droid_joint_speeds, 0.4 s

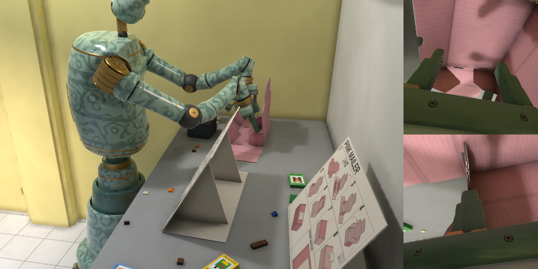R joints 63 -3 -49 67 54 -114 96, 625 -27 882, 41 -10 -91, 25 97 1, 0. L joints 62 6 -23 69 96 -143 -22, 591 119 916, 0 -27 -96, 96 -27 7, 72. Torso joints 299. Base. Camera 367 -1506 1495, 1 92 -39, 100 -2 -1

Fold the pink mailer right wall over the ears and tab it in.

[0.00, 0.00, -0.01, -0.01, -0.01, 0.02, -0.01, 1.00, -0.16, 0.65, -0.46, 0.73, 0.02, 0.20, 0.12, 0.35, 0.003, 0.000, 0.000, 0.000]
